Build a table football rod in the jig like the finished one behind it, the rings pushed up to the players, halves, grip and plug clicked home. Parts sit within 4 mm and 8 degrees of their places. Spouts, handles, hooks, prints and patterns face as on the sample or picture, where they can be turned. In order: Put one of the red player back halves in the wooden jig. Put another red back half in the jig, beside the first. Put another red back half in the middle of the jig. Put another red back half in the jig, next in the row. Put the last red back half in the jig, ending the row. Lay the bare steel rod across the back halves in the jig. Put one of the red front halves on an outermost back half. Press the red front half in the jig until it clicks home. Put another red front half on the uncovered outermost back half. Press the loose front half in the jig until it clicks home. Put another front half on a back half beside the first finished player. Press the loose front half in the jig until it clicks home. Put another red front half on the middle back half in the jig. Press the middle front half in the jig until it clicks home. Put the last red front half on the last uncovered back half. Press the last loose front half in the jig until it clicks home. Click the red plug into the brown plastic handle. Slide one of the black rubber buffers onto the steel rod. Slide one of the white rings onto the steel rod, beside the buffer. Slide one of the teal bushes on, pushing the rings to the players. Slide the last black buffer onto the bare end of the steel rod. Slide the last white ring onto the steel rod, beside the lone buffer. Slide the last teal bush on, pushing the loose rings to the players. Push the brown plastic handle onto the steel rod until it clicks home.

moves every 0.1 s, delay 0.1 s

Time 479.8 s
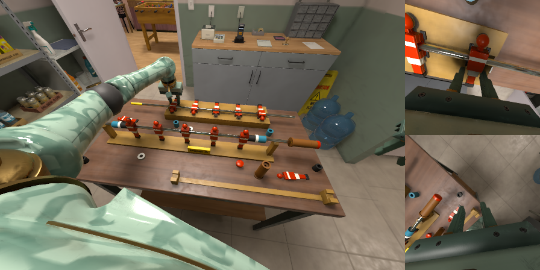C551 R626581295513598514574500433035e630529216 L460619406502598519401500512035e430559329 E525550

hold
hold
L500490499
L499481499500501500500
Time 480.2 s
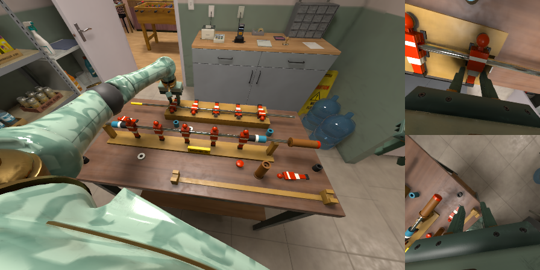C551 R626581295513598514574500433035e630529216 L461618406502598519401500512035e430559329 E525550

L496476499500505501500
L493476498499509502508
L488483495498514503500
L482490492498517503500
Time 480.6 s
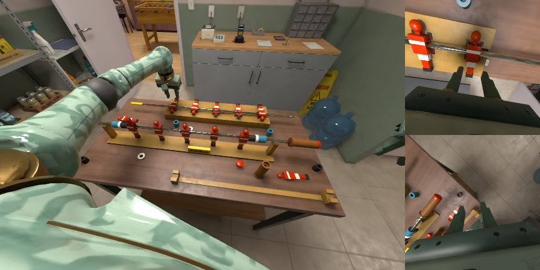C551 R626581295513598514574500433035e630529216 L459609405502598518402498521043e427555330 E525550

L477496491498518503500
L475499490498517503500e479497494
L474501489498517503500
L474501489498518502500
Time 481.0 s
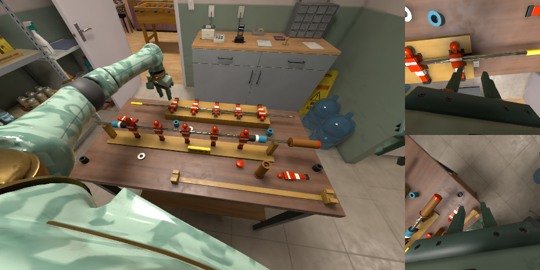C551 R626581295513598514574500433035e630529216 L449607401502599515411495546043e419554328 E525550

L473502489498518502500
L472502489498518503500
L472503489498518503500
L472503489498518502500
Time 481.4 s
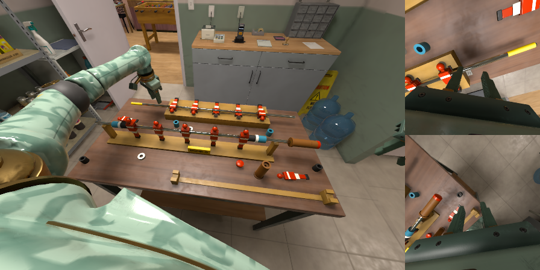C551 R626581295513598514574500433035e630529216 L437608397502599512427493568043e410554324 E525550

L472502489498517502500
L473502490498518502500
L473503489498518502500
L472503489498518501500
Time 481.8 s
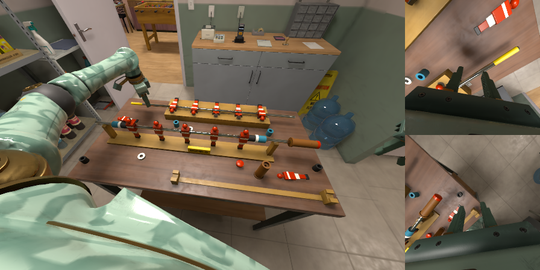C551 R626581295513598514574500433035e630529216 L425610392501600509449493586043e403554320 E525550

L473502489498518501500
L473502489498518501500
L474503489498517502500
L475504490498517501500
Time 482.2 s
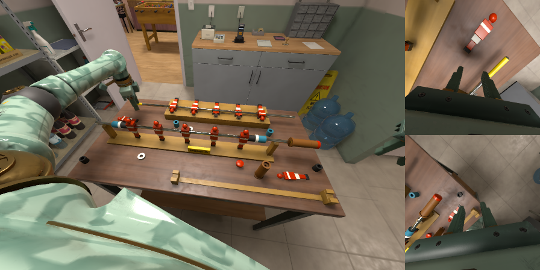C551 R626581295513598514574500433035e630529216 L414611388502600506473495596043e396553315 E525550

L476506491497518501500
L478508492498518501500
L482510492498517501500
L486511494498515500500
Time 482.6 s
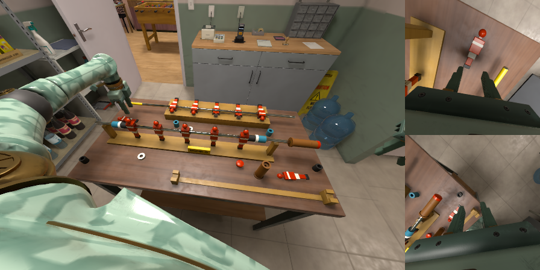C551 R626581295513598514574500433035e630529216 L404614384501600502500498600043e393553312 E525550

L492510496499512500500
L496509498499508501500
L498505499499504501500
hold
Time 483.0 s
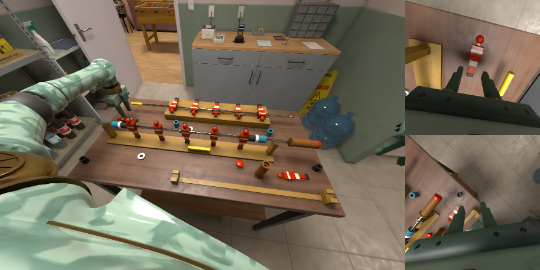C551 R626581295513598514574500433035e630529216 L401618383500600500515500599043e392554312 E525550

hold
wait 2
L501508499502501500500
L502517499
L501522499
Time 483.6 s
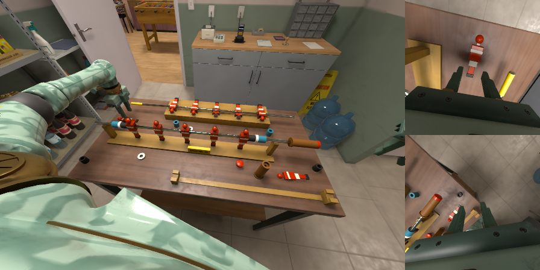C551 R626581295513598514574500433035e630529216 L401619383500600501516499599043e392555311 E525550

L501523500501500500500
L501518499
L500510499
hold
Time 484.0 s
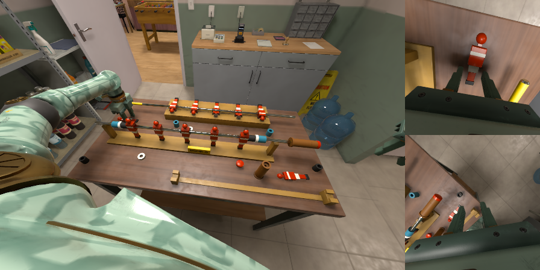C551 R626581295513598514574500433035e630529216 L401629383500600502517498599043e394558311 E525550

L500501500
hold
L500499500500500500471
hold
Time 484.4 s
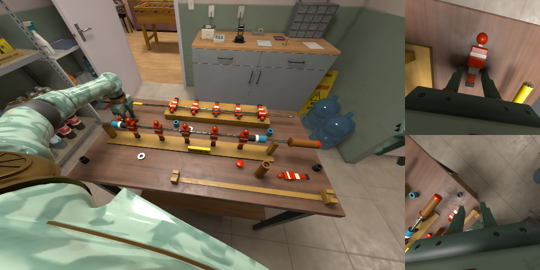C551 R626581295513598514574500433035e630529216 L401630383500600502517498599043e394559311 E525550

hold
hold
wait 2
L500493500
L500485500
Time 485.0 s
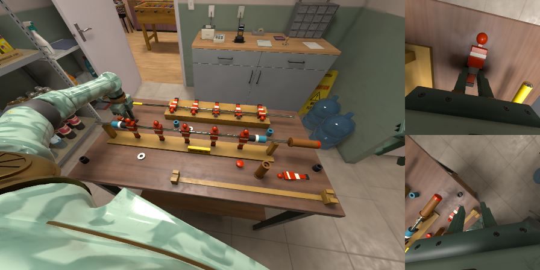C551 R626581295513598514574500433035e630529216 L401630383500600502517498599023e394559312 E525550

L500476499
L500469499
L500464500
L500465500
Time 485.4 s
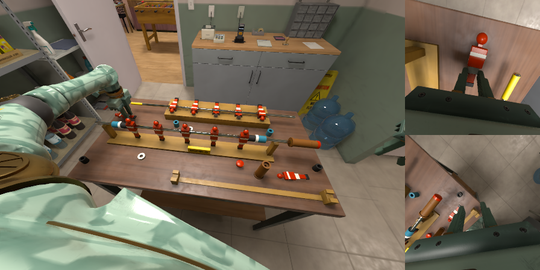C551 R626581295513598514574500433035e630529216 L401620383500600502517498599023e392555311 E525550

L499471500
L500479499
L500489499
hold
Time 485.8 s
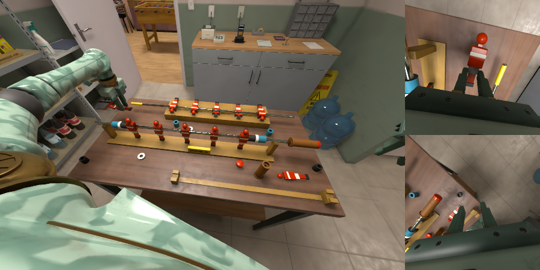C551 R626581295513598514574500433035e630529216 L401608383500600502517498599023e390551310 E525550

hold
L500500500
hold
hold
B501496496
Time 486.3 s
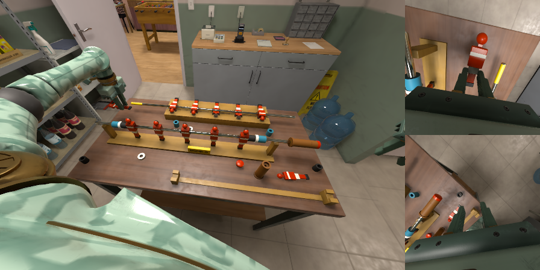C551 R626581295513598514574500433035e630529216 L401607383500600502517498599023e390551310 E525550

B506486483
B511472467
B515459452
B518450442
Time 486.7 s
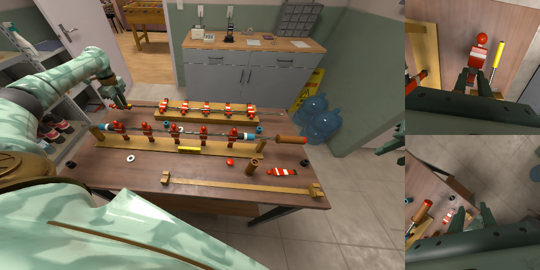C551 R627580295513598514574499433035e629529218 L402608383501600502517498599023e387551308 E525550

B519448439
B518451442
B515459451
B511470465
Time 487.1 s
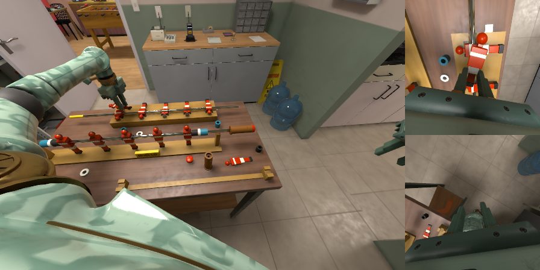C551 R626581295512598514574500433035e627529218 L401607383500600502517498599023e385551308 E525550

B506484482
hold
hold
hold
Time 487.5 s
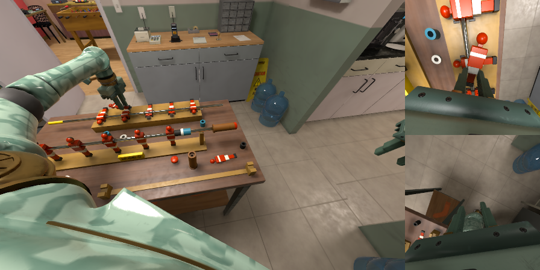C551 R626581295512598514574500433035e630529216 L401607383500600502517498599023e390551310 E525550

hold
hold
hold
hold
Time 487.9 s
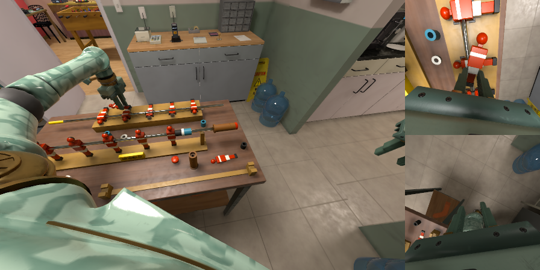C551 R626581295513598514574500433035e630529216 L401607383500600502517498599023e390551310 E525550

hold
hold
L501498500500497500500
L500497500500493500500
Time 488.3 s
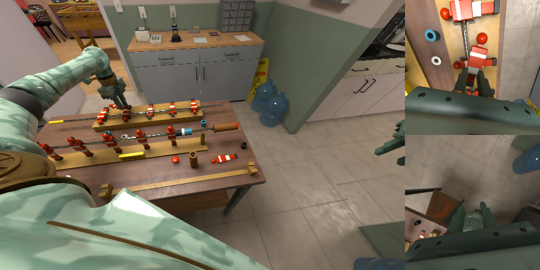C551 R626581295513598514574500433035e630529216 L401607383500600502516498599023e390551310 E525550

L501496500500488500500
L503495501500485500500
L505495502500483500500
L505496503500482500500
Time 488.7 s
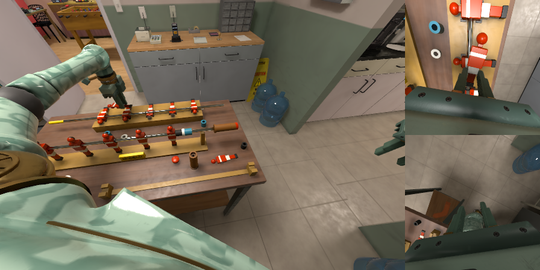C551 R626581295513598514574500433035e630529216 L402605383500600502497498600023e391550311 E525550

L506497503500481500500
L506498504500481500500
L506498504500482501500
L507498503500482501500
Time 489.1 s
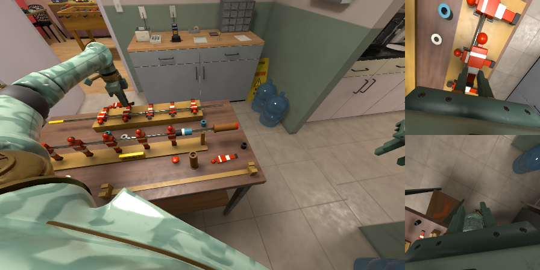C551 R626581295513598514574500433035e630529216 L405605385500600502470498595023e392550312 E525550

L508498503500482500500
L507499504500481500500
L507500504500481500500
L508500504501482500500
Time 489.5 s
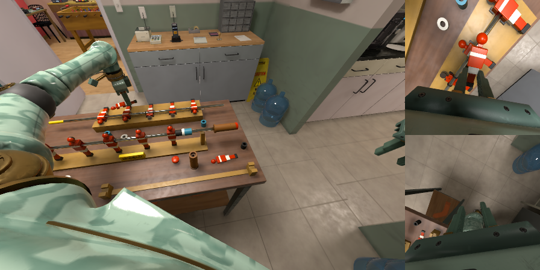C551 R626581295513598514574500433035e630529216 L408604387499600501444498583023e395551315 E525550

L508499504501482500500
L508500504500482500500
L507501503500481500500
L507501503500481500500
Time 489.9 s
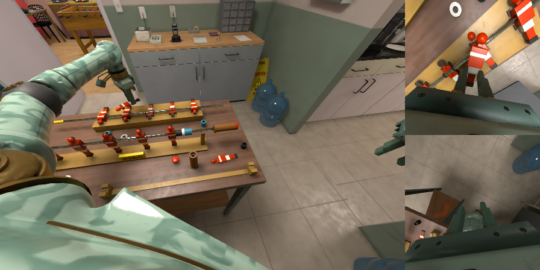C551 R626581295513598514574500433035e630529216 L412605388499600501424498565023e398551317 E525550

L506501503500482500500
L506501503500482500500
L505502503500481500500
L505503502500481500500
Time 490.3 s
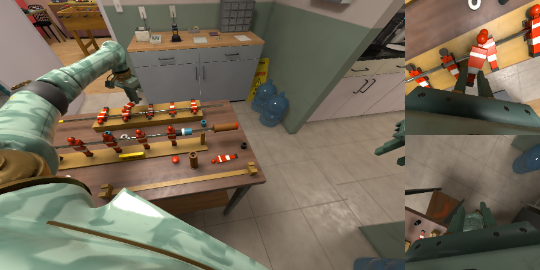C551 R626581295513598514574500433035e630529216 L414605390498600501409498541023e400551318 E525550

L505503502500482500500
L504503502500482500500
L503505502501482500500
L503506501501482500500
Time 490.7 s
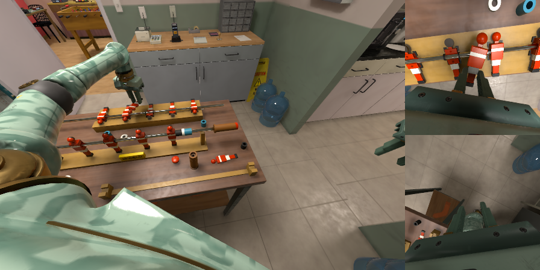C551 R626581295513598514574500433035e630529216 L416607391498600500401498514023e403552320 E525550

L502506500500482500500
L501506500500484500500
L501505500500488500500
L500503500500491500500
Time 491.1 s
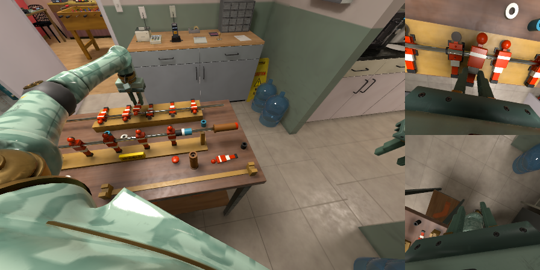C551 R626581295513598514574500433035e630529216 L417610391498600500401498489023e404553320 E525550

hold
hold
hold
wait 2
L507501501500499500500
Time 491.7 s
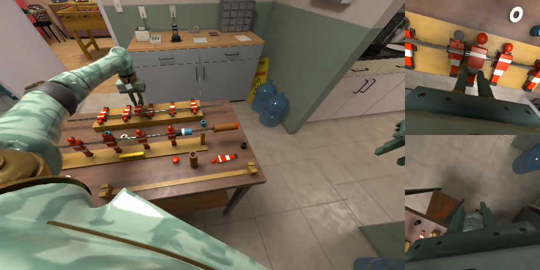C551 R626581295513598514574500433035e630529216 L417610391498600500401498483023e404553321 E525550

L515503503500499499500
L521505505
L523506505501499499500
L518505504501499499500
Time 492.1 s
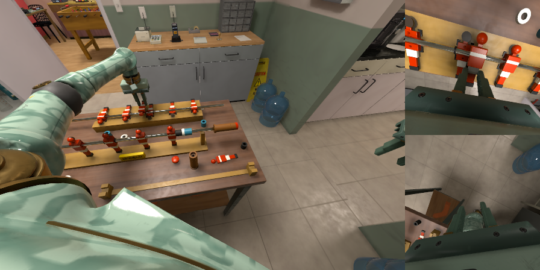C551 R626581295513598514574500433035e630529216 L422612393499600500402499483023e407554322 E525550

L511505502
L506504501500500499500
L502504500
hold
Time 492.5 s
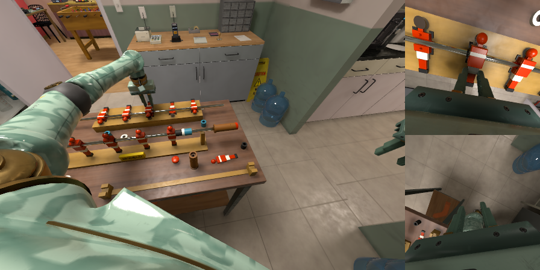C551 R626581295513598514574500433035e630529216 L428614394500600500402500482023e411555324 E525550

L500500500
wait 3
L500500500
L500501500
L500503500
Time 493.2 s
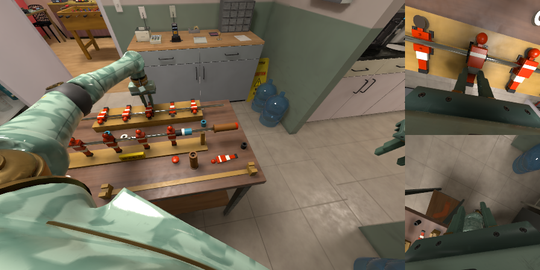C551 R626581295513598514574500433035e630529216 L428615394500600500402500482023e411556324 E525550

L500504500
L500503500
L500502500500499500512
hold
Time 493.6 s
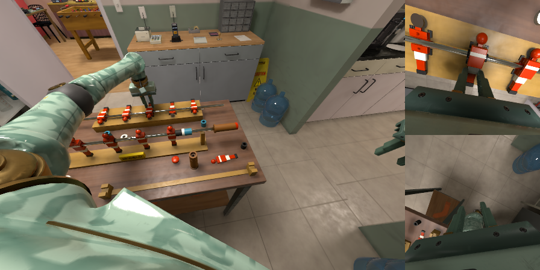C551 R626581295513598514574500433035e630529216 L428616394500600500402500482023e412556324 E525550

hold
L499500499
hold
hold
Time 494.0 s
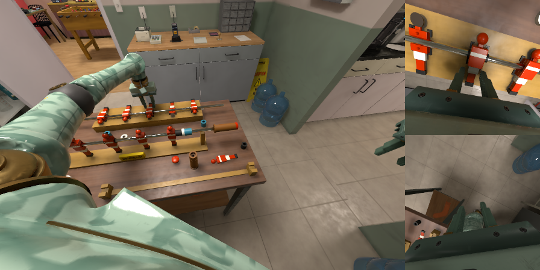C551 R626581295513598514574500433035e630529216 L428617394500600500402500481035e412556324 E525550

hold
L500493500
L500487499
L501488492
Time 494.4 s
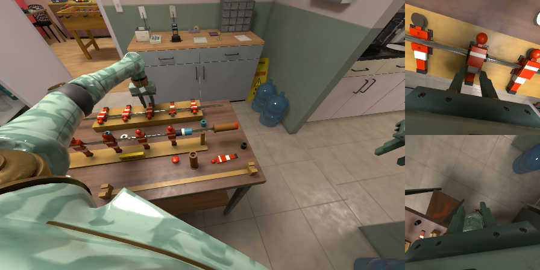C551 R626581295513598514574500433035e630529216 L428615394500600500402500481035e412556324 E525550

L502493485500500500473
L502497479e477494488
L503500477
L502503484
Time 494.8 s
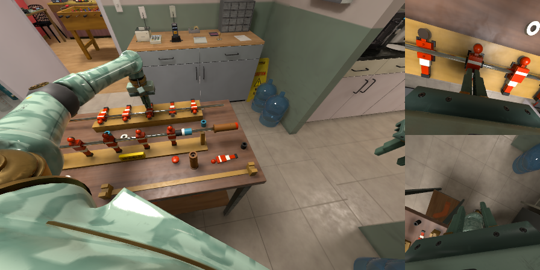C551 R626581295513598514574500433035e630529216 L429613388500600501402500481005e405554321 E525550

L501506494
L500508499
L500509500
L499511499
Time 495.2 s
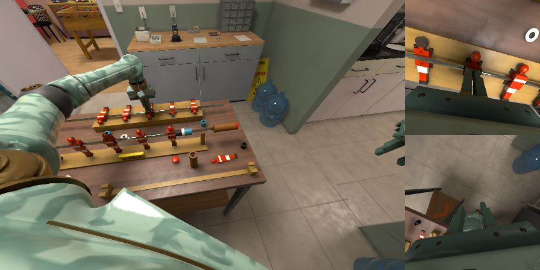C551 R626581295513598514574500433035e630529216 L429615385500600501402500481005e401554319 E525550

L499516499
L499520500
L499522500499501500500
L499523500
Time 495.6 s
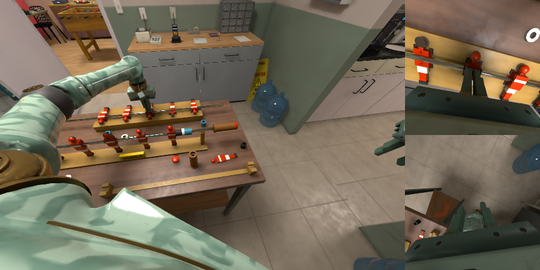C551 R626581295513598514574500433035e630530217 L429615387501600502402501481005e401555320 E525550

hold
hold
L499515500499502500500
L499508500
L499502500500502500500
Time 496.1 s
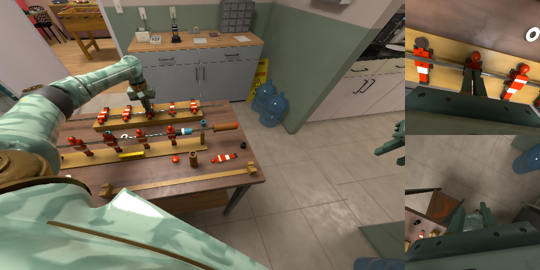C551 R626581295513598514574500433035e630530217 L429615386501600501402501482005e401554320 E525550

L499496501500502500530
L499494505
L499494511
L497499519
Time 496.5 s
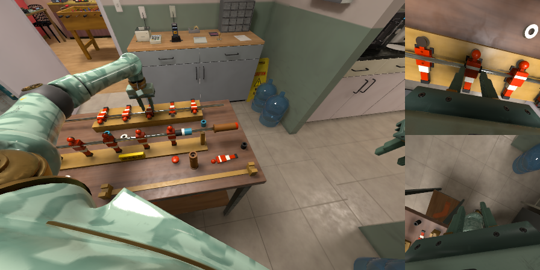C551 R626581295513598514574500433035e630529216 L429613387501600500401501484035e402554319 E525550

L497503524
L498508516
L499511506
L499508500
